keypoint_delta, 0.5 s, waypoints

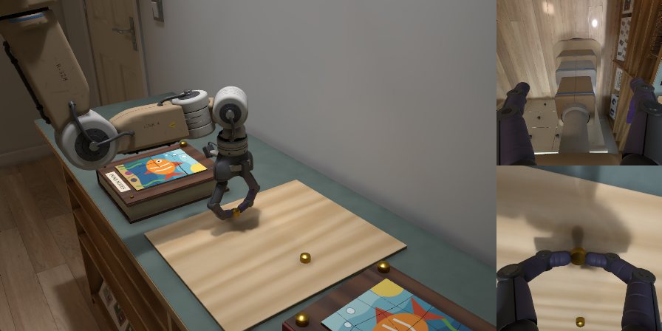R -40 522 838, 0 100 0, 75 0 67, 15, tips 0 -17 129, 0 14 130. L -701 221 804, 0 100 0, 84 0 55, 126, tips 0 75 146, 0 -74 147. Base. Camera 551, -1 44 90, 100 3 0

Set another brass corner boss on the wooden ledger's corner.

R374456576510499510488499490t500503499i500494497
